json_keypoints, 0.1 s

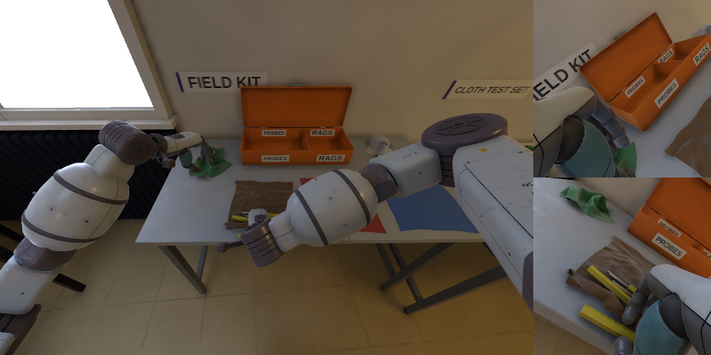R 529 31 822, 6 1 -100, 100 1 6, 9, tips 24 37 133, 26 79 135, 9 55 93. L 709 229 1003, 23 -11 -97, -88 41 -25, 29, tips 21 -33 153, 30 -83 155, 6 -83 155. Base. Head 0 45. Camera 197 0 1446, 71 0 -71, 0 -100 0
{"right": {"points": [522.0, 30.6, 942.2, 514.5, 31.2, 821.6, 543.7, 31.3, 823.3], "thumb": [23.9, 37.1, 133.5], "index": [26.2, 78.9, 135.0], "middle": [8.9, 54.7, 92.9]}, "left": {"points": [681.9, 242.8, 1119.4, 687.5, 239.3, 997.1, 730.5, 219.2, 1009.5], "thumb": [20.9, -33.4, 153.0], "index": [30.2, -82.9, 154.9], "middle": [5.8, -82.8, 154.8]}, "base": [0.0, 0.0, 0.000], "head": [0.001, 0.786]}

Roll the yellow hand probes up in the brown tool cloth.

{"right": {"points": [522.0, 30.6, 939.2, 514.3, 31.2, 818.6, 543.8, 31.3, 820.3], "thumb": [24.0, 37.6, 133.6], "index": [25.9, 79.4, 135.0], "middle": [8.9, 54.7, 93.1]}, "left": {"points": [682.1, 242.5, 1119.2, 687.6, 239.1, 996.8, 730.9, 218.9, 1009.3], "thumb": [21.2, -34.0, 153.1], "index": [30.1, -82.1, 154.9], "middle": [5.8, -82.2, 154.8]}, "base": [-0.1, 0.0, 0.000]}
